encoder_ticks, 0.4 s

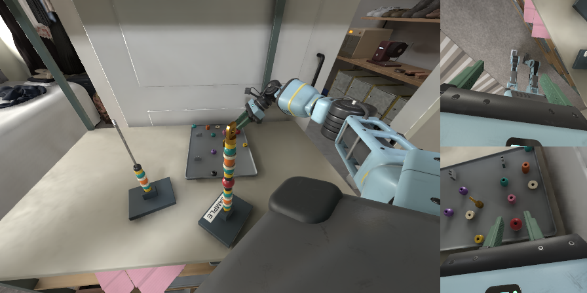R joints 102 67 -77 50 -51 72 -79, 592 -555 59, 42 53 -73, 79 -61 1, 40. L joints 154 48 -85 128 129 -99 84, 318 181 287, 0 0 -100, 0 -100 0, 110. Torso joints 391. Base. Head -43 40. Camera 182 -58 463, 56 -52 -65, -68 -73 0
3209,2805,1168,2611,1463,2865,1145,40,3801,2589,1081,3500,3515,922,3008,110,391,0,0,2048,1561,2507

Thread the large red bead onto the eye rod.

3202,2803,1169,2608,1465,2861,1140,40,3801,2588,1080,3500,3515,922,3008,110,391,0,0,2048,1563,2507
